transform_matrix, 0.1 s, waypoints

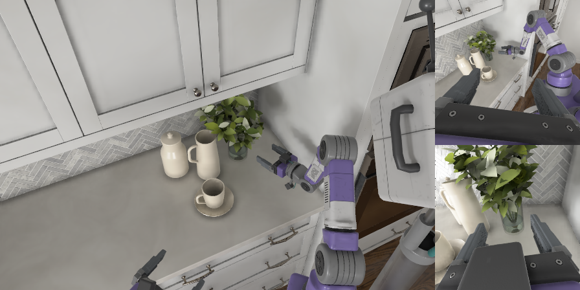R 354 -633 159, 88 -46 -11, -46 -89 2, 81. L 377 85 537, -13 -92 -36, -94 23 -25, 94. Camera 151 367 1304, 26 -63 -73, -94 -35 -4
right matrix: 0.109 -0.460 0.881 0.354 -0.039 -0.888 -0.459 -0.633 0.993 0.016 -0.114 0.159; gripper: 0.081
left matrix: -0.312 -0.942 -0.127 0.377 -0.311 0.228 -0.923 0.085 0.898 -0.248 -0.364 0.537; gripper: 0.094

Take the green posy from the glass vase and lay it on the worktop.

right matrix: 0.091 -0.456 0.885 0.371 -0.049 -0.890 -0.453 -0.651 0.995 -0.003 -0.104 0.145
left matrix: -0.312 -0.942 -0.128 0.377 -0.311 0.228 -0.923 0.085 0.898 -0.248 -0.364 0.537
